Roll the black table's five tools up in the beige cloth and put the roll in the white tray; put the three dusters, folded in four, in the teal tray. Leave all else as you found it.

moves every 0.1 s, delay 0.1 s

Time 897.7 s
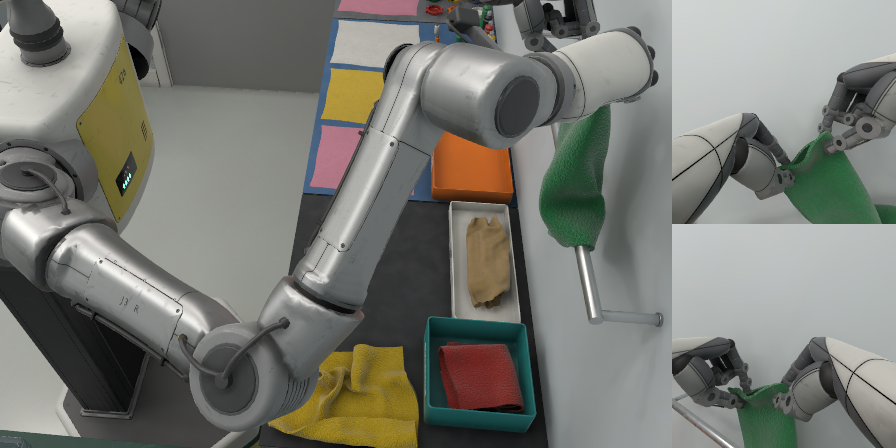C550 R575607384535570562588452506000t517541634i517560636m507549568r489547560e481647318 L575613402549580465413548488000t517460633i519442635m507452567r489454560e467569478

R494484492508498500500t501516494 L493478494508499499500t501486495e510508499
R494484494508499500500t501516494 L494479495508499500500t501486495e509508497
R495484495508499499500t501516494 L494478495508499500500t501486495e507506492
R494484494507499499500t501516494 L493479494507499499500t501486495e503504488
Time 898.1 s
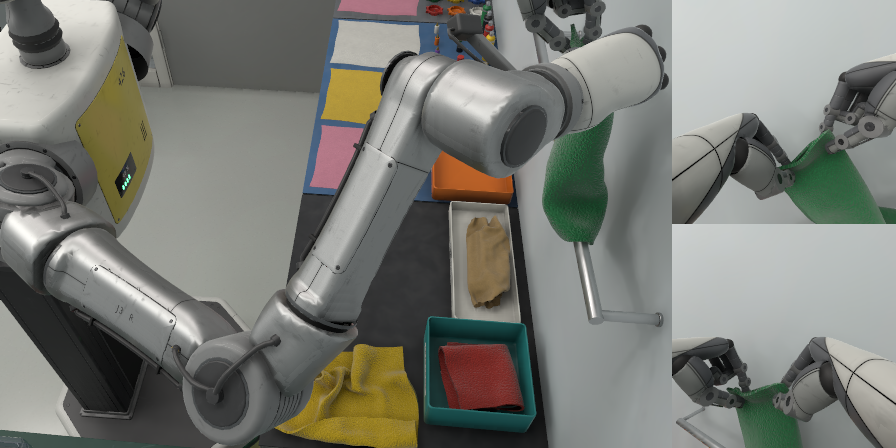C550 R573600380533562571587451502000t517541634i517560636m507549568r489547560e480647317 L573604399550583477414550492000t517460633i519442635m507452567r489454560e469570477

R493486493507499500500t501516494 L491480493507499499500t501486495
R490487493507499500500t501516494 L490481494507499500500t501486495
R486491495506500501500t501516494 L486486496506500501500t501486495
R482496498505500501500t501516494 L482493498504501501500t501486495
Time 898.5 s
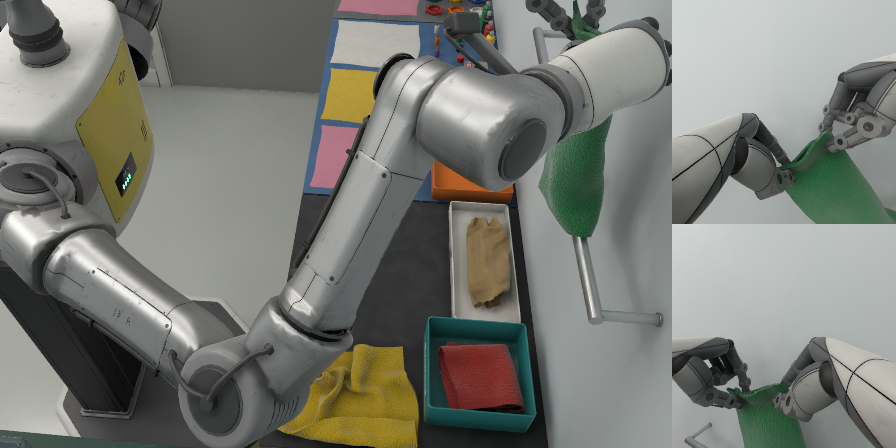C550 R571595378532555577587451498000t517541634i517560636m507549568r489547560e480648315 L570597397551585485414551496000t517460633i519442635m507452567r489454560e468570473

R478499499504501502500t501516494 L479496499503501502500t501486495
R475501499503501503500t501516494 L476498499503501503500t501486495
R474502499503501503500t501516494 L475499499503501503500t501486495
R474503498503501503500t501516494 L475500499503502503500t501486495
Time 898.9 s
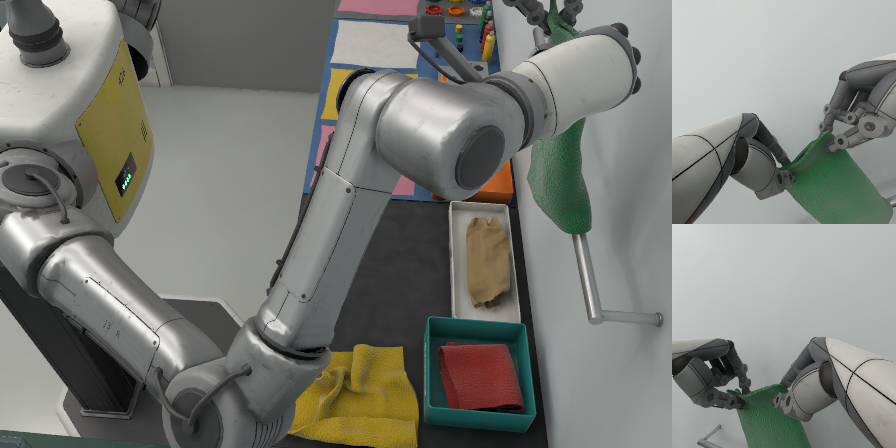C550 R561595376532551580589454493000t517541634i517560636m507549568r489547560e474652309 L561595396548587490412548500000t517460633i519442635m507452567r489454560e463567474

R476505499502501503500t501516494 L477503498503502503500t501486495
R478507499502501503500t501516494 L479505498503502503500t501486495
R481514498502501504500t501516494 L482513498502501504500t501486495
R484522496501501504500t501516494 L485521497501501504500t501486495
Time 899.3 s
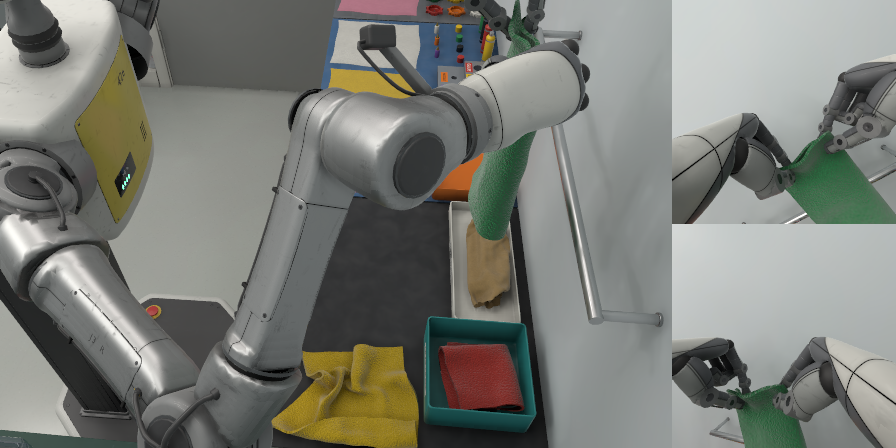C550 R551597375532549581590458489000t517541634i517560636m507549568r489547560e468656304 L552597394544590492410544505000t517460633i519442635m507452567r489454560e460564475

R487528495500500504500t501516494 L488528496501501504500t501486495e502502495
R488532495500500504500t501516494 L490531495501502504500t501486495e503503495
R488533495500501504500t501516494 L490532495500502504500t501486495
R489532496500501504500t501516494 L489532496500501504500t501486495
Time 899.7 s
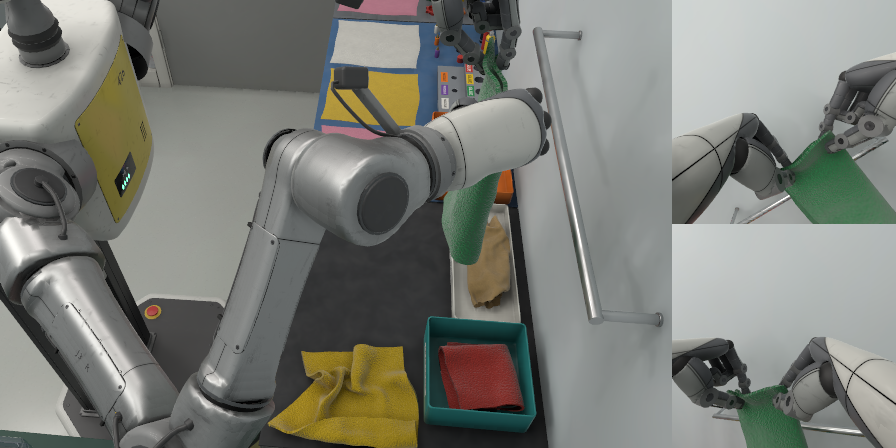C550 R546610372531549581592463488000t517541634i517559636m507549568r489547560e461665299 L547610392539592493408539507000t517460633i519442635m507452567r489454560e460565474

R489532497500501504500t501516494 L489532496500501504500t501486495
R489533496500501504500t501516494 L490533495500502504500t501486495
R489533495500501504500t501516494 L490533495500502504500t501486495
R490533495500501504500t501516494 L491533496501501504500t501486495
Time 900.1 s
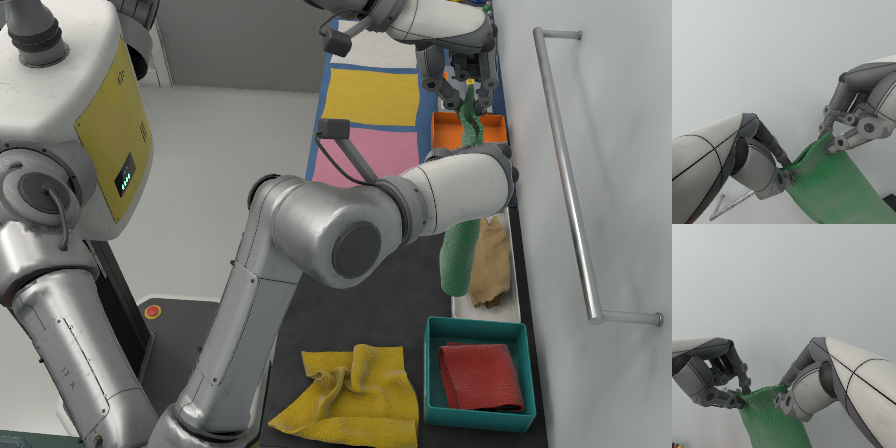C550 R542623370530551581594468486000t517541634i518559636m507549568r489547560e455671296 L543622390534594492407535508000t517460633i519442635m507452567r489454560e462566472

R491533496t501516494 L492532496500501503500t501486495e506507489
R493533497499500503500t501516494 L493532497500501503500t501485495e505507487
R495532498t501516494 L494532498t501485495e506508487
R496531498500500502500t501516494 L496532498500500502500t501485495e508509487
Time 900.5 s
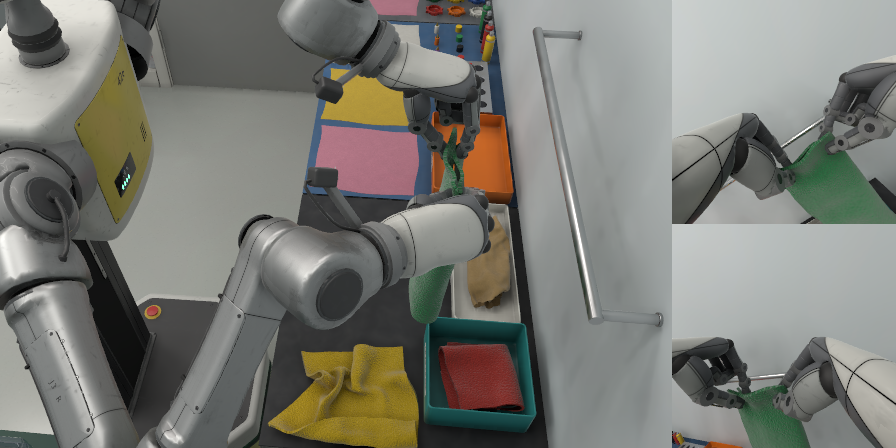C550 R539639368528552581595473484000t517541634i518559636m507549568r489547560e445682293 L540638387529595492405530510000t517460633i519442635m507452567r489454560e464569467

R496532498500500502500t501516494 L496532498t501485495
R496532498500500502500t501516494 L496532498500500502500t501485495
R496532498500500502500t501516494 L495532497t501485495
R496532498t501516494 L496532498500500501500t501485495
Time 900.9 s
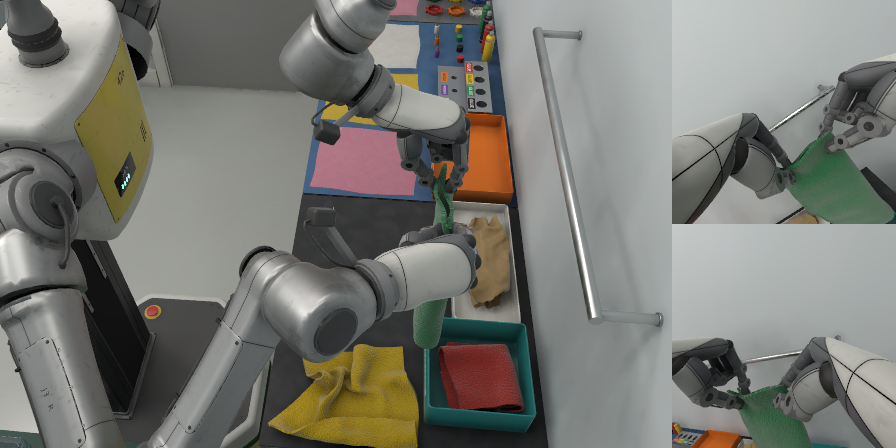C550 R537651366527552581595475484000t517541634i518559636m507549568r489547560e440688294 L539651386527596492404528510000t517460634i519442635m507452567r489454560e465571463

R496532498499499502500t501516494 L495532498500500502500t501485495
R496532498t501516494 L496531498t501485495
R496530498500500502500t501517494 L496530498500500501500t501485495
R496527498t501517494 L496527499500500501500t501485495e514517492
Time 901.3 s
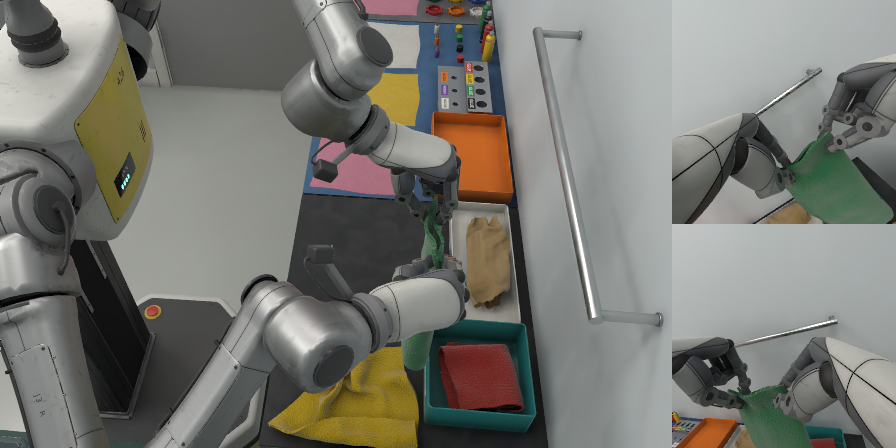C550 R536667365525553581596477485000t517540634i518559636m507549568r489547560e432697294 L537667384525597492404525510000t517460634i519442635m507452567r489454560e469577456

R497519499t501517494 L496519499500500501500t501485495i502516494e516516499
R498511501t501517494 L498510501t501485495e514512501
Rt501517494 L499503501t501485495
R498500501t501517494 Lt501484494i501516493
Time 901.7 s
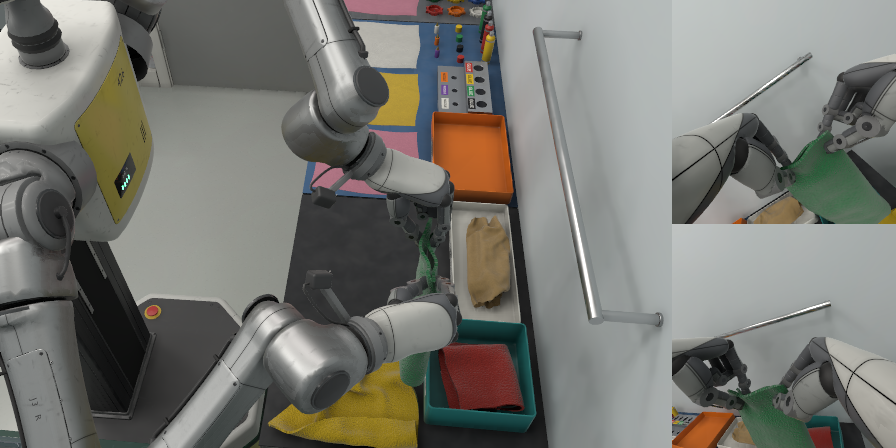C550 R535674364525553581596478485000t517541634i518559636m507549568r489547560e429700295 L536674383523597493403524510000t517460634i519443635m507452567r489454560e473581456

Rt501517494 L498499501t501484494
Rt501517494 Lt502484494i502516493
Rt501517494 Lt502483494
Rt501517494 Lt502483494
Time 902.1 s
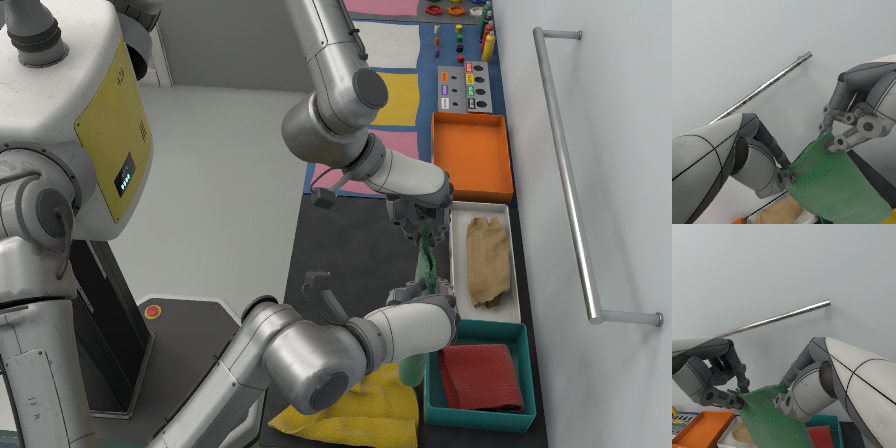C550 R535675364525553581596478485000t517541634i518559636m507549568r489547560e428700295 L536674383523597492403524510000t517460634i518443635m507452567r489454560e473581456

R500499502t501517494 Lt502484494
R500499503t501517494 L500499502t502484494
Rt501517494 Lt501484494
Rt501517494 L499499502t501484494
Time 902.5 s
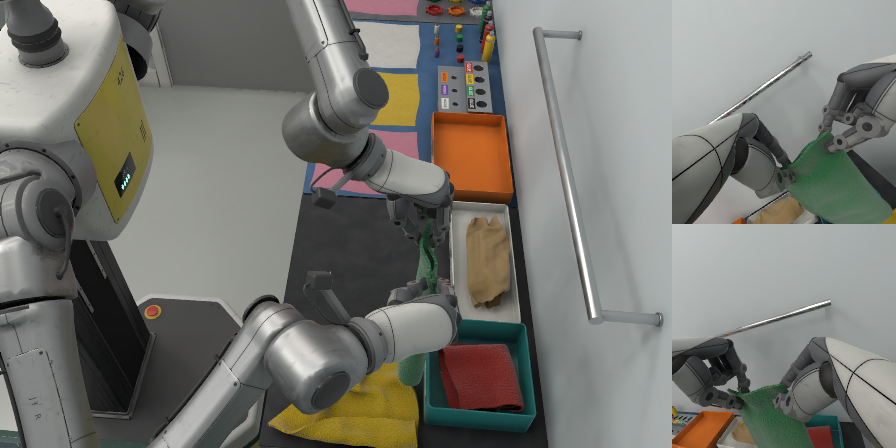C550 R535675364525553581596478485000t517541634i518559636m507549568r489547560e429700295 L537674383523597492403524510000t517460634i519443635m507452567r489454560e473581456

Rt501517494 Lt501484494
Rt501517494 Lt501484494
Rt501517494 Lt501484494
Rt501517494 Lt501484494
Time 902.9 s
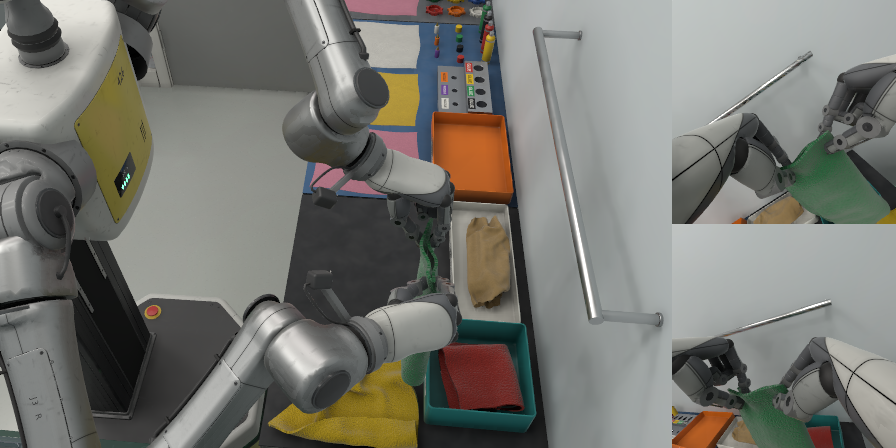C550 R535675364525553581596478485000t517541634i518559636m507549568r489547560e429700295 L537674383523597492403524510000t517460634i519443635m507452567r489454560e473581456

Rt501517494 Lt501484494
Rt501517494 Lt501484494
Rt501517494 Lt501484494
Rt501517494 Lt501484494
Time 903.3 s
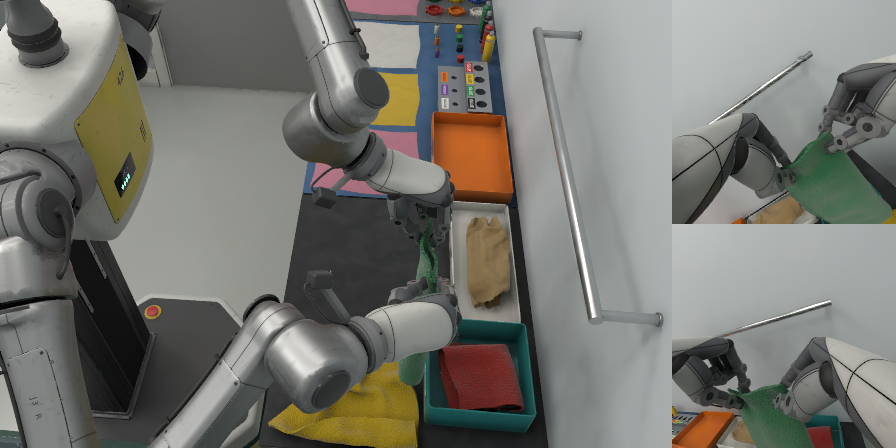C550 R535675364525553581596478485000t517541634i518559636m507549568r489547560e429700295 L537674383523597492403524510000t517460634i519443635m507452567r489454560e473581456

Rt501517494 Lt501484494
Rt501517494 Lt501484494
Rt501517494 Lt501484494
Rt501517494 Lt501484494
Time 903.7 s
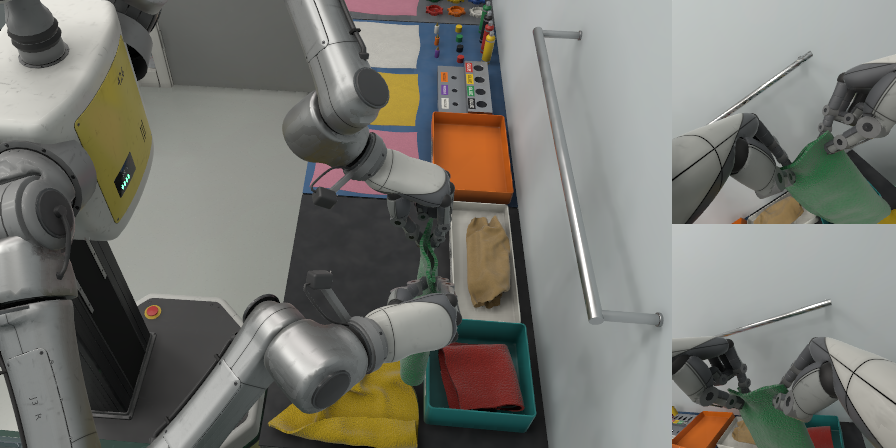C550 R535675364525553581596478485000t517541634i518559636m507549568r489547560e429700295 L537674383523597492403524510000t517460634i519443635m507452567r489454560e473581456

Rt501517494 Lt501484494
Rt501517494 Lt501484494
Rt501517494 Lt501484494
Rt501517494 Lt501484494
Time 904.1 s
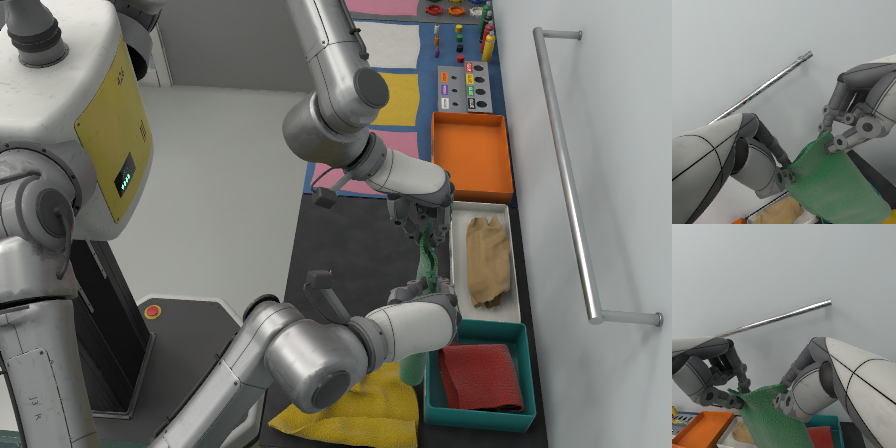C550 R535675364525553581596478485000t517541634i518559636m507549568r489547560e429700295 L537674383523597492403524510000t517460634i519443635m507452567r489454560e473581456

Rt501517494 Lt501484494
Rt501517494 Lt501484494e512508507
Rt501517494 Lt501484494e526517518
Rt501517494 Lt501484494e534525524
Rt501517494 L500500502500500500500t501484494e536531524
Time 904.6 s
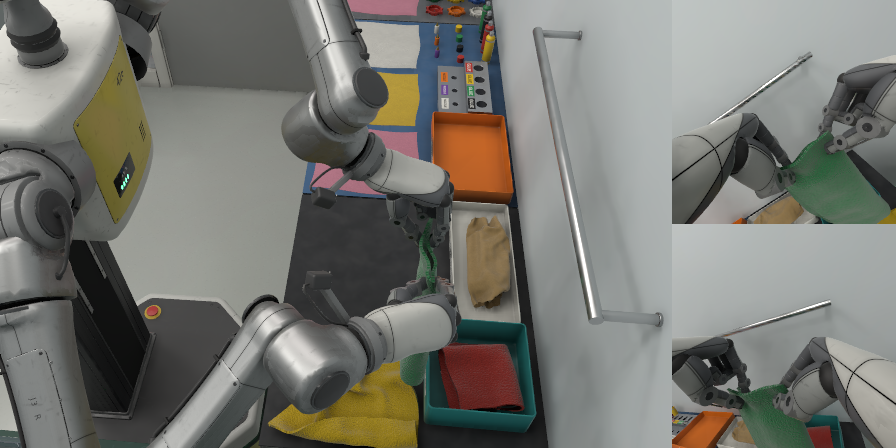C550 R535675364525553581596478485000t517541634i518559636m507549568r489547560e429700295 L536674383523597493403524510000t517460634i519443635m507452567r489454560e481586463

Rt501517494 Lt501484494e534535522
Rt501517494 Lt501484494e532538520
Rt501517494 Lt501484494e530541518
Rt501517494 Lt501484494e528543515
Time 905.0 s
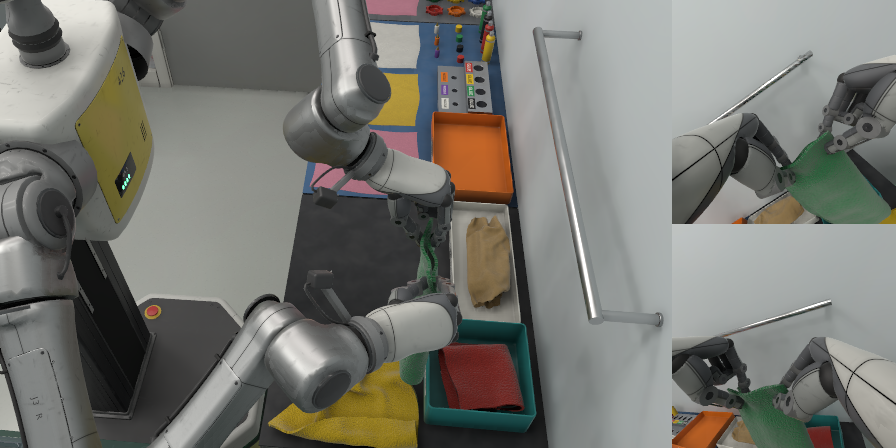C550 R535675364525553581596478485000t517541634i518559636m507549568r489547560e429700295 L537674383523597493403524510000t517460634i519443635m507452567r489454560e495600472

R499500501t501517494 L499501501t501484494e521536510
R500503501501500500500t501517494 L500503501t501484494e511522502
R500510500t501517494 L500509500501500499500t501484494
R501519499502500498500t501517494 L500517499503499498500t501484494
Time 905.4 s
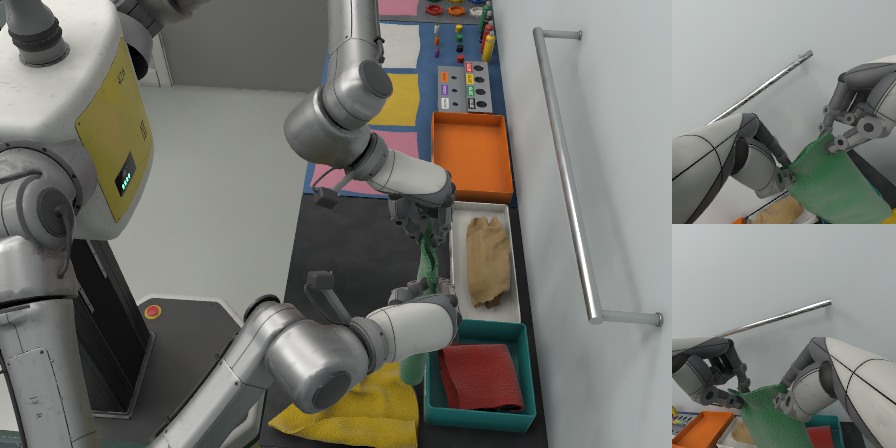C550 R536676364525553581596478485000t517541634i518559636m507549568r489547560e428702296 L537675384523597493403524510000t517460634i519443635m507452567r489454560e500610474

R504525498504499497500t501517494 L502523498504499497500t501484494
R506528498504499498500t501517494 L505526497503500497500t501484494
R509524499503500498500t501516494 L508522498502500498500t501484494
R512517500502500498500t501516494 L511515500502499498500t501484494
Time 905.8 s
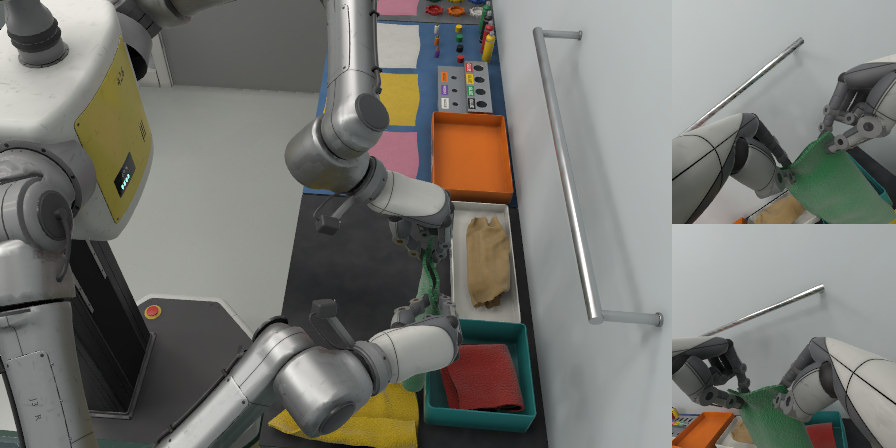C550 R538687363525548584596476485000t517541634i518559636m507549568r489547560e425709299 L539685382527596498404527511000t517460634i519443635m507452567r489454560e501615469

R515510500501500498500t501516494 L514509500501500498500t501484494
R516505499500500498500t501516494 L516506500500500498500t501484494
R517504499t501516494 L516504500499500498500t501484494
R517504500499501499500t501516494 L516504500t501484494
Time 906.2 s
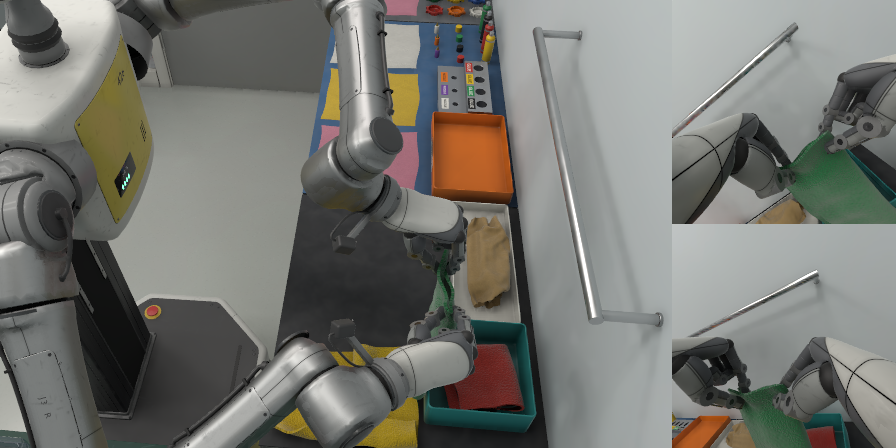C550 R545691362526546585595474485000t517541634i518559636m507549568r489547560e429709301 L546689382529596499405529510000t517460634i519443635m507452567r489454560e502619467

R516505500499501498500t501516494 L516505500500500498500t501484494
R516506500t501516494 L516507500t501484494
R516509499t501516494 L515509500t501484494
R516509499500500499500t501516494 L516510500499500498500t501484494
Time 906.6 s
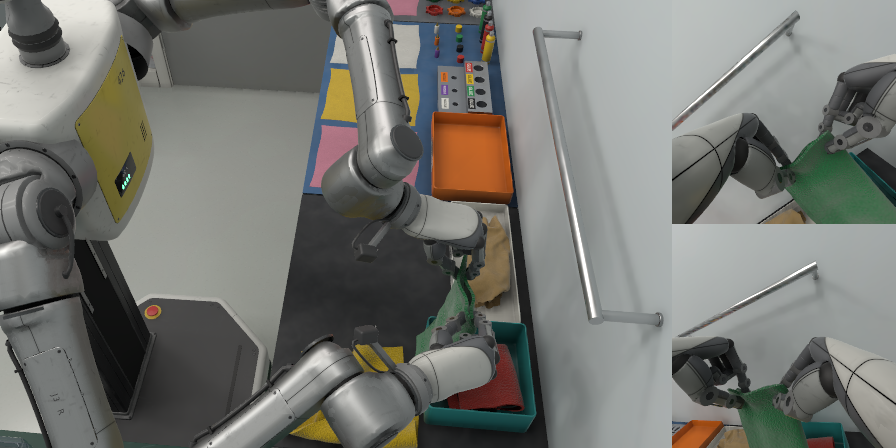C550 R553694362527546584595472485000t517541634i518559636m507549568r489547560e434710304 L553693381530595500405530510000t517460634i519443635m507452567r489454560e502622466

R515510500t501516494 L516510500t501484494
R515511500t501516494 L515511500t501484494
R516511499499501499500t501516494 L515511500t501484494
R516511499t501516494 L516512500499501499500t501484494
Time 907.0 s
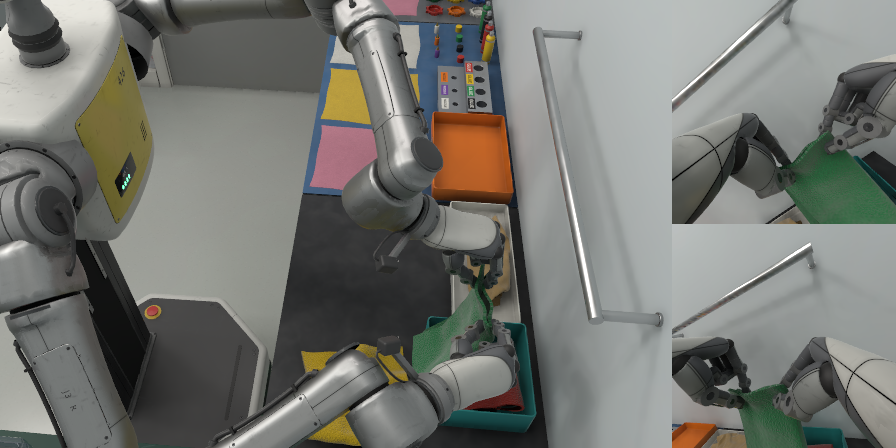C550 R560699361527546584595471485000t517541634i518559636m507549568r489547560e439710306 L560698380532595499406532510000t517460634i519443635m507452567r489454560e503627464

R517512500t501516494 L517513500t501484494
R517513500499501500500t501516494 L517514500t501484494
R516512500t501516494 L516514500498500500500t501484494
R515512500t501516494 L515512500t501484494
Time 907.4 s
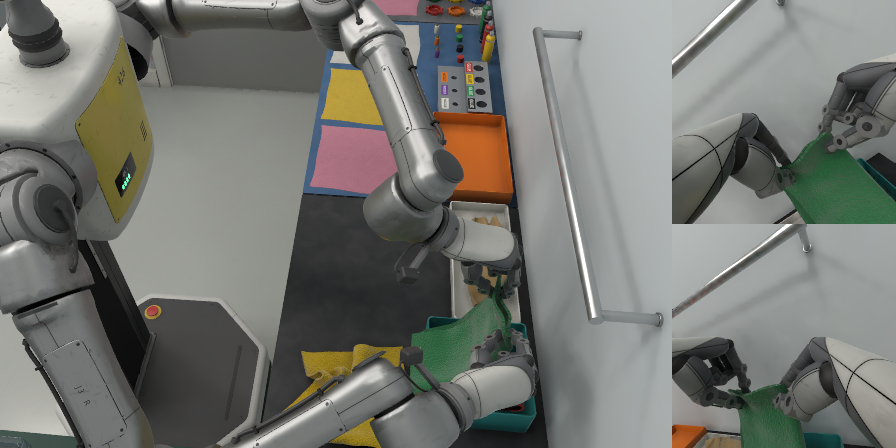C550 R568705361528547584594470485000t517541634i518559636m507549568r489547560e445710309 L568704380532595499406532510000t517460634i519443635m507452567r489454560e504634462

R514511500t501516494 L514511500t501484494
R512509500t501516494 L512509500t501484494
R509507499t501516494 L509507501t501484494
R505503500t501516494 L505504501t501484494
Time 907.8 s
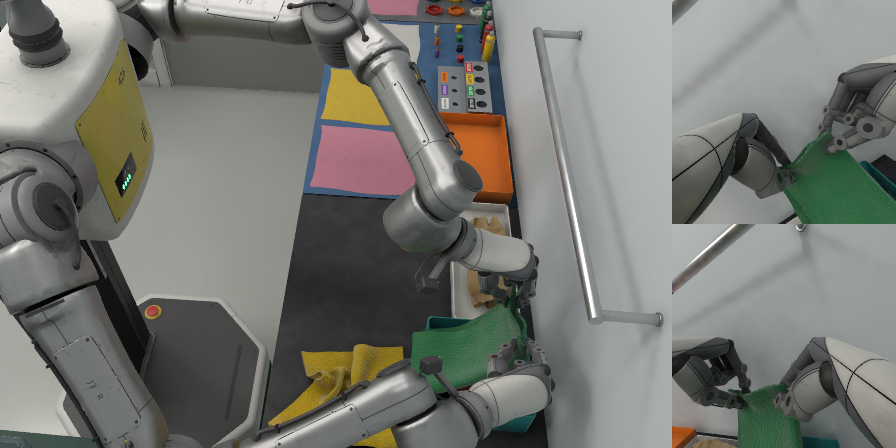C550 R574710360528547584594470485000t517541634i518559636m507549568r489547560e449710312 L574709379532595497406532510000t517460634i519443635m507452567r489454560e504639460

R502501501t501516494 L501501501t501484494
Rt501516494 Lt501484494
R499499501499500500500t501516494 Lt501484494
Rt501516494 Lt501484494
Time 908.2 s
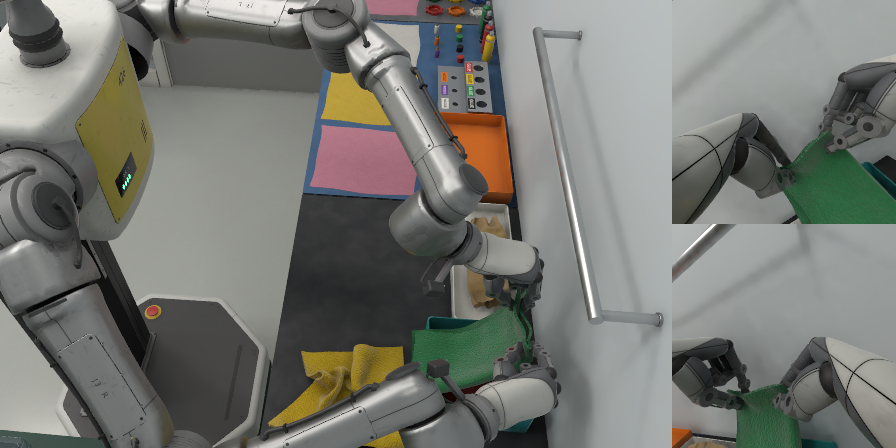C550 R575711360529547584594470484000t517541634i518559636m507549568r489547560e450710313 L575710379532595497406532510000t517460634i519443635m507452567r489454560e504639460

Rt501516494 L499499501t501484494
Rt501516494 Lt501484494
Rt501516494 Lt501484494
R498498502t501516494 Lt501484494
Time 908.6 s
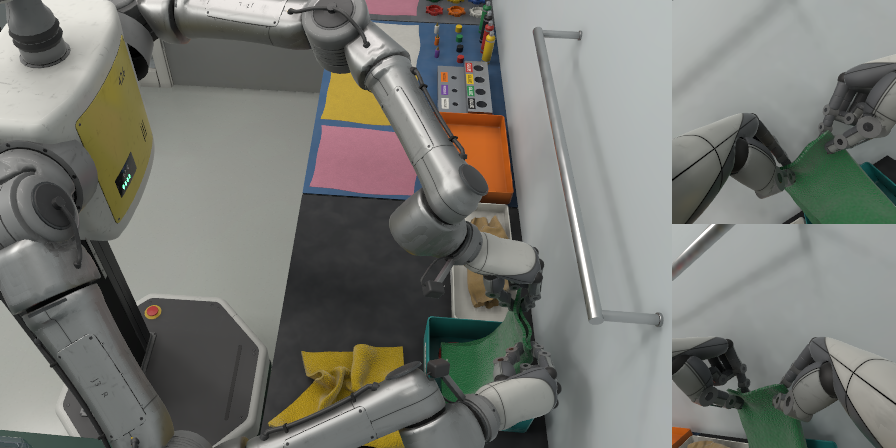C550 R575711360528547583594470485000t517541634i518559636m507549568r489547560e450710313 L576710379532595497406532510000t517460634i519443635m507452567r489454560e504639460

Rt501516494 Lt501484494
Rt501516494 Lt501484494
Rt501516494 Lt501484494
Rt501516494 Lt501484494
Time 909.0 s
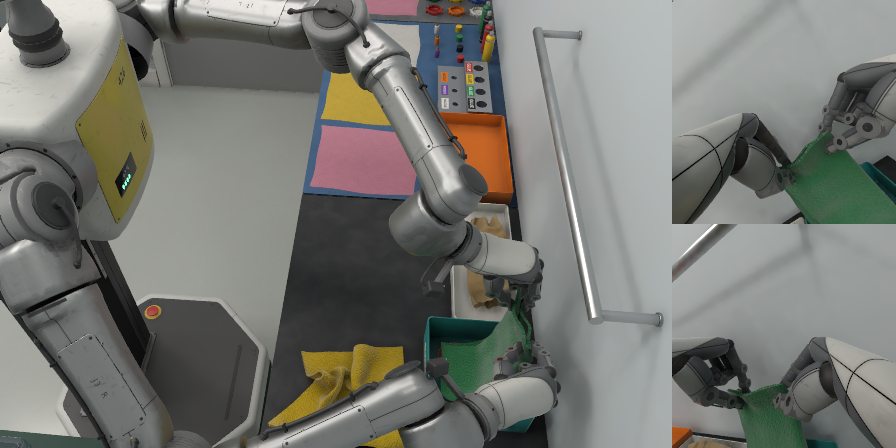C550 R575711360528547583594470485000t517541634i518559636m507549568r489547560e450710313 L576710379532595497406532510000t517460634i519443635m507452567r489454560e504639460

Rt501516494 Lt501484494
Rt501516494 Lt501484494
Rt501516494 Lt501484494
Rt501516494 Lt501484494
Rt501516494 Lt501484494
Rt501516494 Lt501484494
Rt501516494 Lt501484494
Rt501516494 Lt501484494
Rt501516494 Lt501484494
Rt501516494 Lt501484494
Rt501516494 Lt501484494
Rt501516494 Lt501484494
Rt501516494 Lt501484494
Rt501516494 Lt501484494
Rt501516494 Lt501484494
Rt501516494 Lt501484494
Rt501516494 Lt501484494
Rt501516494 Lt501484494
R499499501t501516494 L499499501t501484494
R500501501t501516494 L499501501t501484494
R501504501t501516494 L500505501t501484494
R502508501499500499500t501516494 L502510502499501499500t501484494
R502512501t501516494 L503513502t501484494
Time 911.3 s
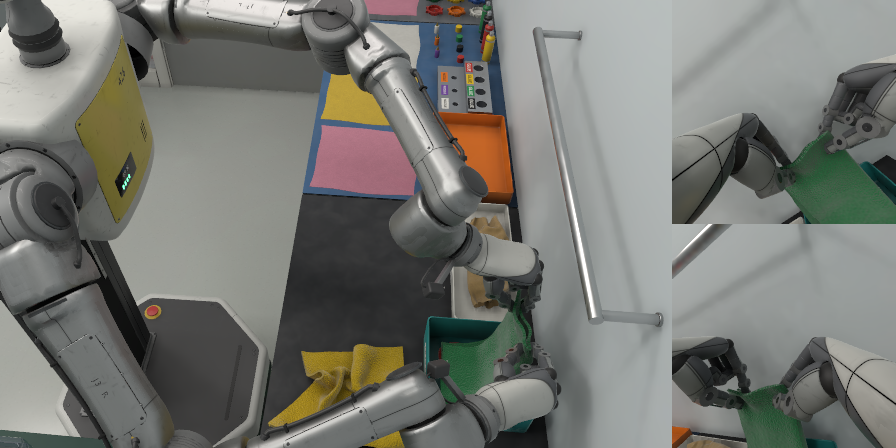C550 R575713360528548583594470485000t517541634i518559636m507549568r489547560e450711314 L576712379532595497406532510000t517460634i519443635m507452567r489454560e504641460

R502515501499501499500t501516494 L503516502499500498500t501484494
R502516501499501499500t501516494 L502517501499500498500t501484494
R501516501498501498500t501516494 L500517501498501498500t501484494
R499515501t501516494 L498517501498501498500t501484494
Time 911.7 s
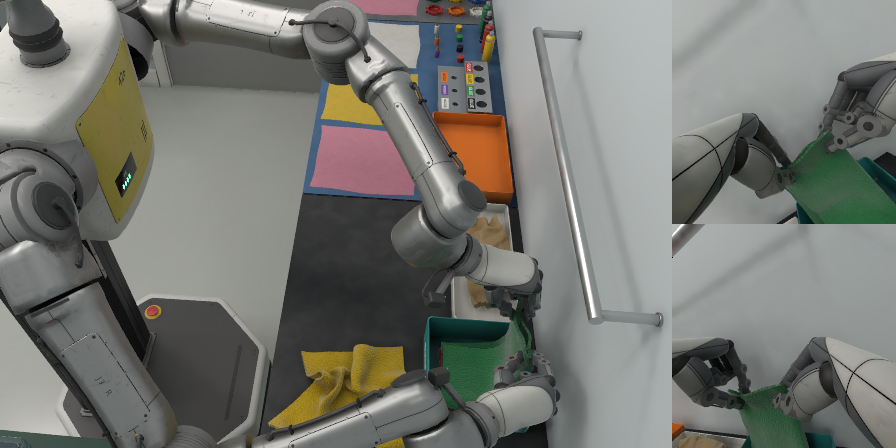C550 R577720360530548582594468485000t517541634i518559636m507549568r489547560e450713316 L578719379534594495407534510000t517460634i519443635m507452567r489454560e504646459

R497515501498500498500t501516494 L497516502499500497500t501484494
R495513502498500497500t501516494 L495514502499500497500t501484494
R492510502t501516494 L492511502498500498500t501484494
R489508502499501498500t501516494 L489509502498500498500t501484494
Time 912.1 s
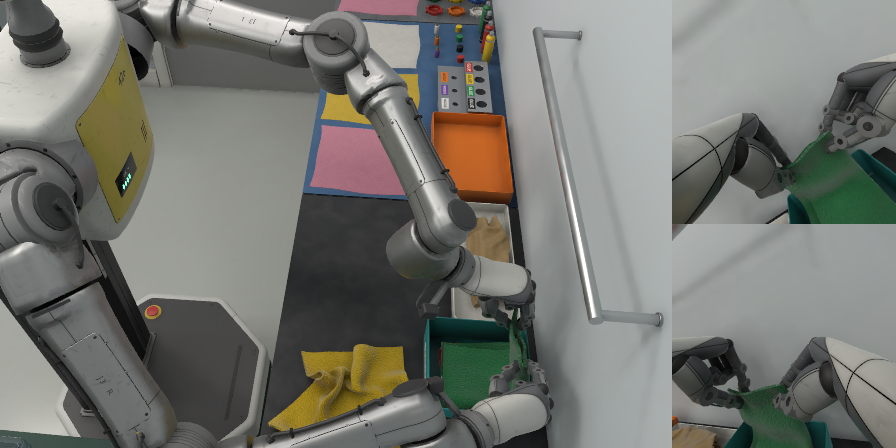C550 R576726360532549581593465485000t517541634i518559636m507549568r489547560e449715318 L577725379537593494408537510000t517460634i519443635m507452567r489454560e504649458

R488507502499501498500t501516494 L488508503499500497500t501484494
R487506503499500497500t501516494 L487508502t501484494
R486506502499500497500t501516494 L486507502499500498500t501484494
R486506502499500498500t501516494 L486506502500500497500t501484494
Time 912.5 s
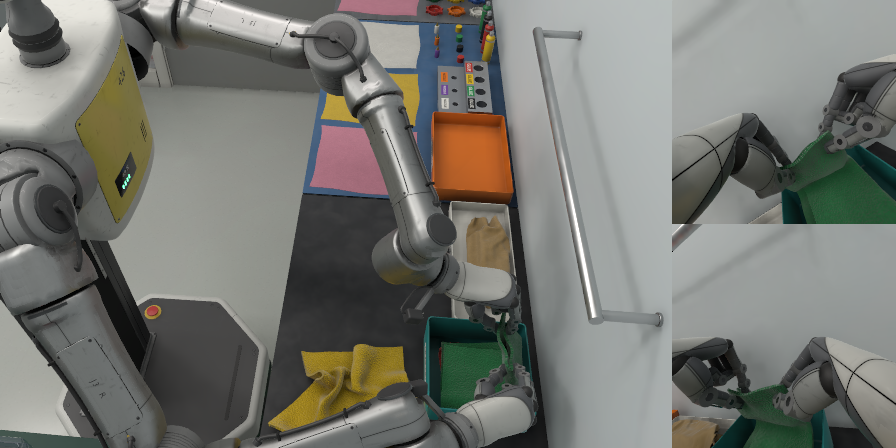C550 R571730360534549580591461485000t517541634i518559636m507549568r489547560e442720317 L572730379540591492409541509000t517460634i519443635m507452567r489454560e504650459

R486506503499500498500t501516494 L485506502500500497500t501484494
R485506503499500498500t501516494 L485506502500500498500t501484494e500506500
R485506503498500498500t501516494 L485507503500500498500t501484494e500509501
R486506502497501498500t501516494 L486507502500500498500t501484494e499508498
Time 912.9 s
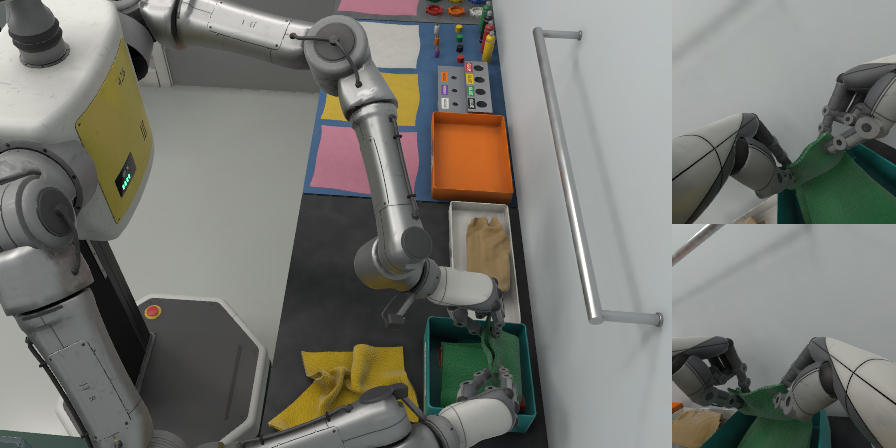C550 R565733361536550579590459485000t517541634i518559636m507549568r489547560e436722317 L566733380543590491411544509000t517460634i519443635m507452567r489454560e504652459

R487506503497501497500t501516494 L487507502500500498500t501484494
R487508503497501498500t501516494 L487508502500500498500t501484494
R488507502498501498500t501516494 L488508502t501484494
R489507502498501499500t501516494 L489507502500500498500t501484494
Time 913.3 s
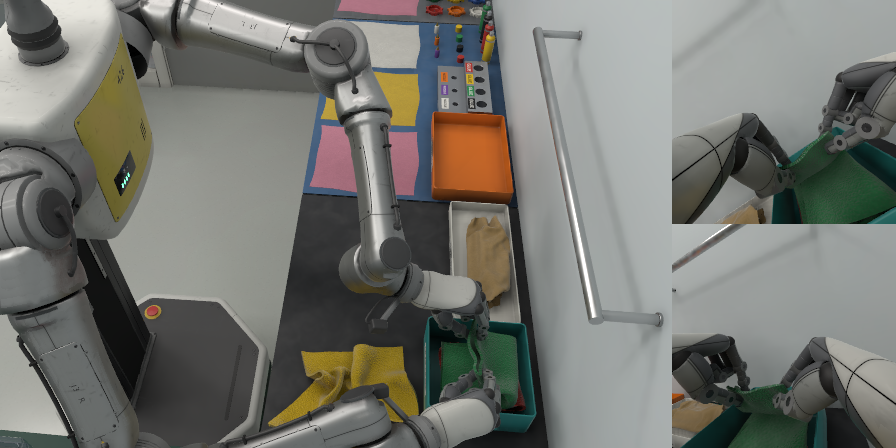C550 R560737361539552576588455486000t517541634i517559636m507549568r489547560e431725317 L561736380546588491412547509000t517460634i519442635m507452567r489454560e504653459

R491505503498501499500t501516494 L491506502t501484494
R493504502t501516494 L493505501t501484494
R495502502t501516494 L496503501t501484494
Rt501516494 L497501501t501484494
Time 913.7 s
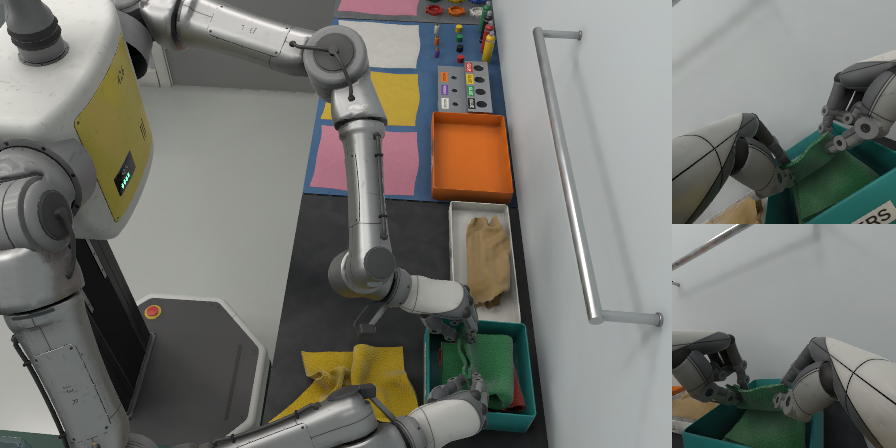C550 R558739361540553575588454486000t517541634i517559636m507549568r489547560e428726317 L558739381547588491413548509000t517460634i519442635m507452567r489454560e503655458

R498499502499500500500t501516494 Lt501484494
Rt501516494 Lt501484494
R499499501t501516494 Lt501484494
Rt501516494 Lt501484494
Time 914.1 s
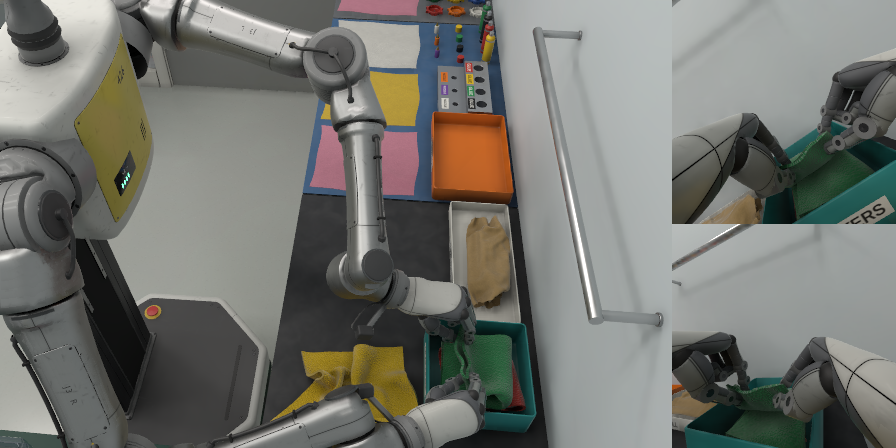C550 R557740362540554574588454486000t517541634i517559636m507549568r489547560e427726318 L558739380547588491413548509000t517460634i519442635m507452567r489454560e503655458

Rt501516494 Lt501484494
Rt501516494 Lt501484494
Rt501516494 Lt501484494
Rt501516494 Lt501484494
R498499500t501516494 L499499500t501484494
R498500498t501516494 L498500499t501484494
R498500497500500501500t501516494 L498501497500500501500t501484494
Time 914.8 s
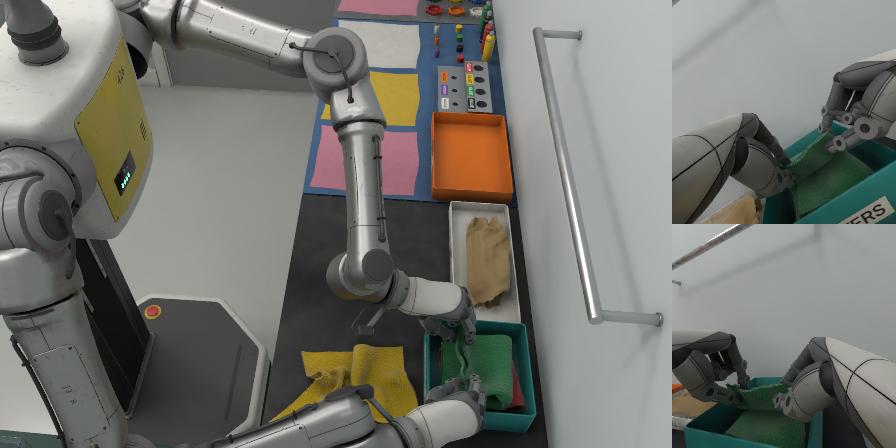C550 R557740361540554574588454486000t517541634i517559636m507549568r489547560e427726317 L558739380547588491413548509000t517460634i519442635m507452567r489454560e503655457

R498500497t501516494 L498501497t501484494
R498500498t501516494 L498500498t501484494
Rt501516494 L498500499t501484494
Rt501516494 Lt501484494
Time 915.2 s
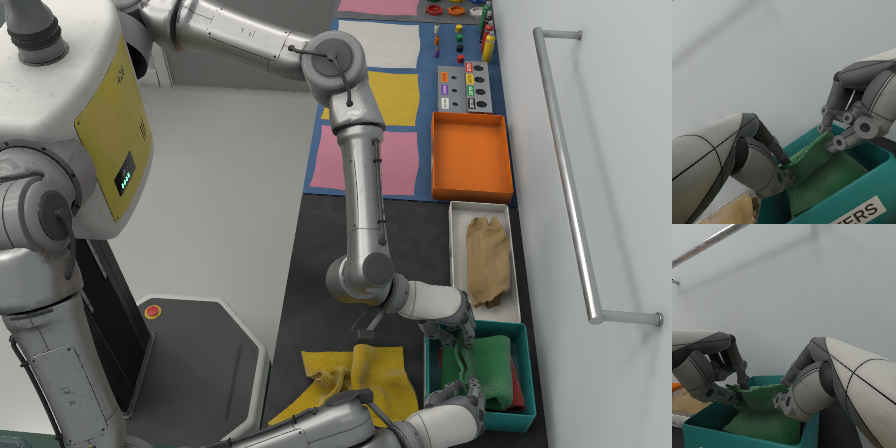C550 R556741360540554574588455486000t517541634i517559636m507549568r489547560e427726316 L557740379546588491412547509000t517460634i519442635m507452567r489454560e503656456

Rt501516494 Lt501484494
Rt501516494 Lt501484494
Rt501516494 Lt501484494
Rt501516494 Lt501484494
Rt501514495i503484493r500499501 Lt501487495i501514494m500500501r500500501
Rt500504498i501495497m499499505r500498504 Lt500496498i499503498m500501506r500501505
Rt498494500i499507499m500497507r501496508 Lt499506500i498491500m500502509r500502509
Rt498489501i498510500m500499506r500498507 Lt499509501i498487501m500501507r500501508
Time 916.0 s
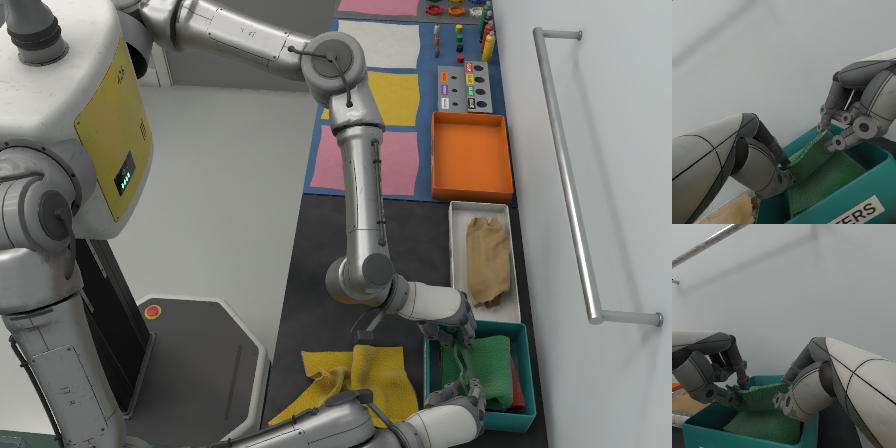C550 R556741360540554574588455486000t517540633i517562635m507547572r489545564e427725316 L557740379546588491412547509000t517461633i518440635m507453573r489455565e503656456

Rt498488501i499511500m500500503r500499506 Lt498510501i498487500r500501506
Rt499493501i499507500m500500502r500500504 Lt499506501i499493500m499500502r500501504
Rt500498500i500502500m500500502 Lm499500502r500501502
Rm500500502 Lm500500502
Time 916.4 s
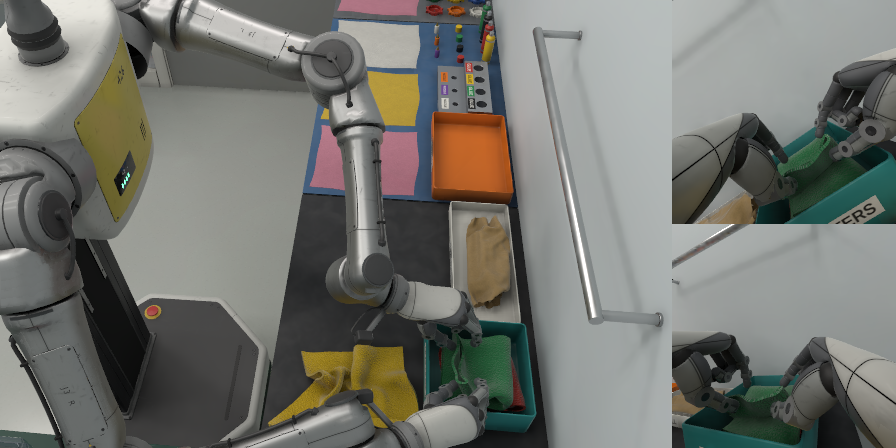C550 R556741360540554574588455486013t515530634i516571636m507547577r489543571e427725316 L557740379546588491412547509013t515470635i517429635m507453578r489457571e503656456

Rt500501500i500499500m499500502 Lt500499500i500501500m500500502
Rm499500502 Lm500500502
Rm500500502 Lm500500502
Rm500500502
hold
R499498501t500499500i500501500 L499498501t500501500i500499500
R499497501500500501500 L498497501500500501500
R498494500 L498494502
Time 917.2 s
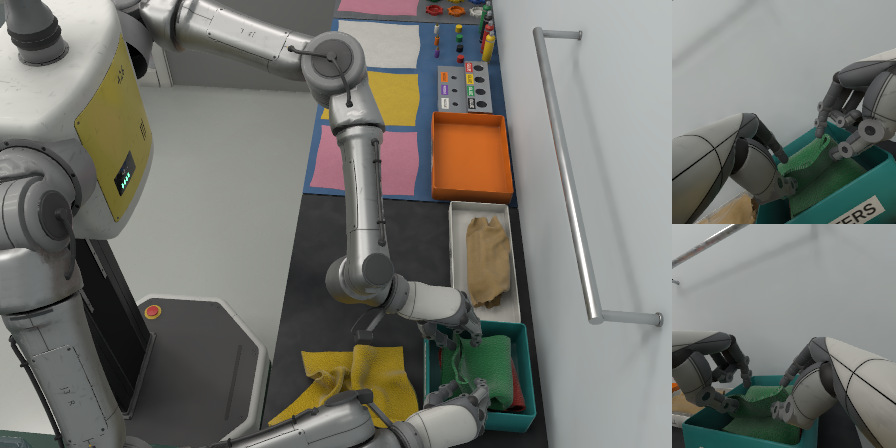C550 R556740360539554574588455486013t515530634i517572635m507547580r489543571e427725316 L557740379546588491412547509013t515470634i517429635m507453580r489457571e503656456

R497490500499501501500 L498490502
R497487500498501501500 L497487503500500501500
R496485500498501501500 L496485503500500502500
R496484500497501502500 L497484504500500502500
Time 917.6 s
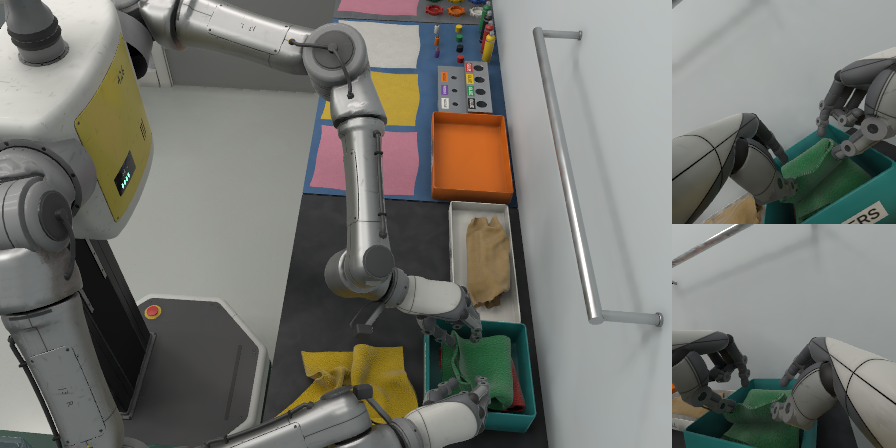C550 R555736359539556573589456486013t515529634i517572635m507547580r489543571e426725316 L556735379545589491411545509013t515470634i517428635m507453580r489457571e504652458

R495482500497501503500 L495484505499500503500
R493479500495501504500t500497500i500503500 L493480508498501505500t499504500i499497500
R489475500493501506500t499493500i500507500 L491476511498501508500t499507499i500493500
R487472499492501509500t499494500 L488473514497501511500
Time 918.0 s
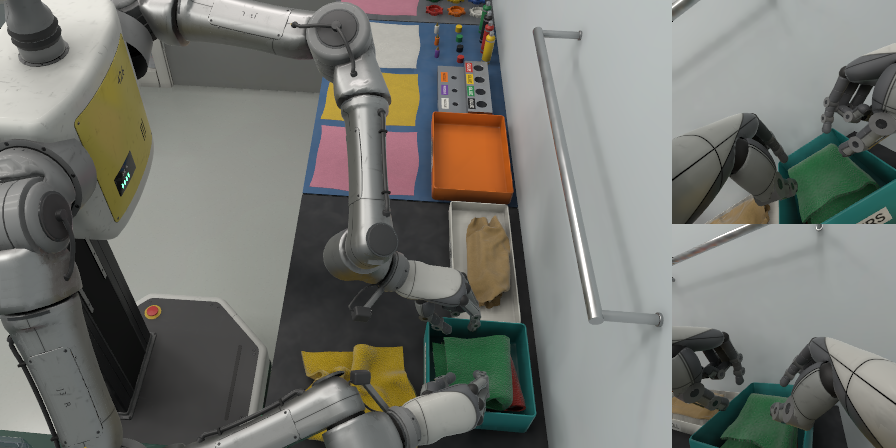C550 R552728358536564568591462487018t515527634i517575635m507547580r489543571e425725315 L554728382538592489408539509018t515473634i516426635m507453580r489457571e506644464

R486470499491501510500 L486471516496501512500i500496500
R485470499490501510500 L486471518495501513500t500501500
R485470499489501510500 L486471518495501514500
R485469499489500511500 L485471518495501514500
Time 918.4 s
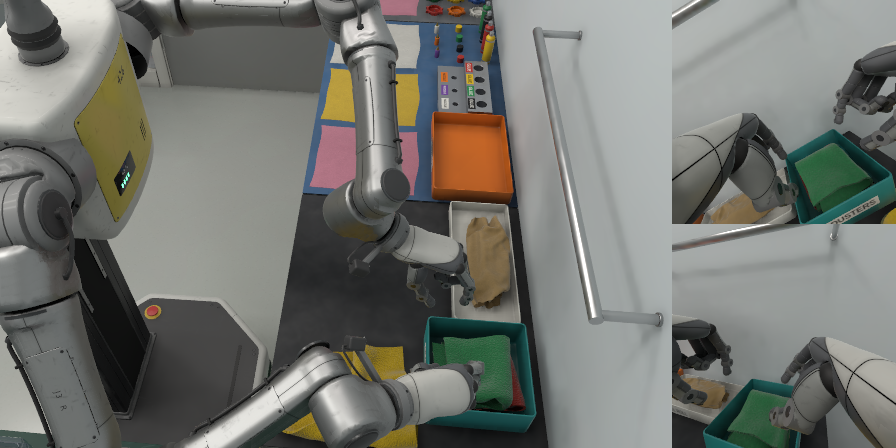C550 R546717357528577557596473489023t514523634i517579635m507547580r489543571e428718309 L547716388521596482403523508023t514477634i517422635m507453580r489457571e508634478

R485469499490500511500 L485471517495501513500
R485471499490500510500 L486472516496501513500
R487473499491500510500 L487474516496501512500
R490479500493500508500 L490479512497500510500
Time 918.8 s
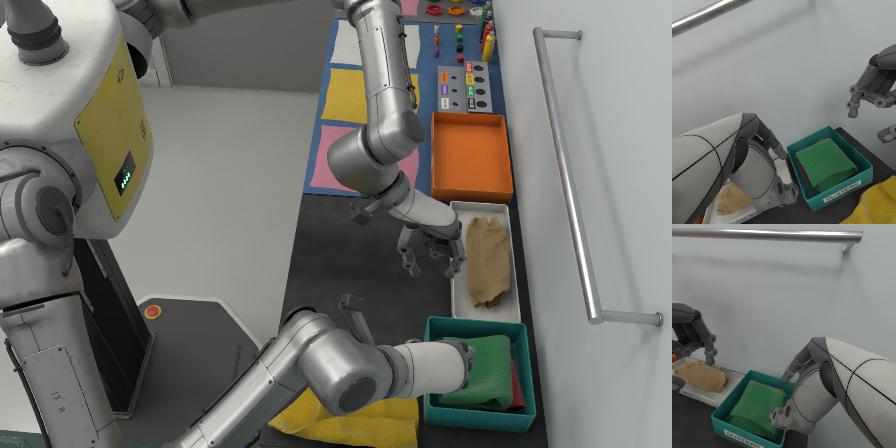C550 R540705355516588546599487491023t514523634i517579635m507547580r489543571e435705301 L541705395504597476401506509023t514477634i517422635m507453580r489457571e508628491

R493486501495500505500 L494487508498500507500
R496493500 L497494504
L498498502
hold
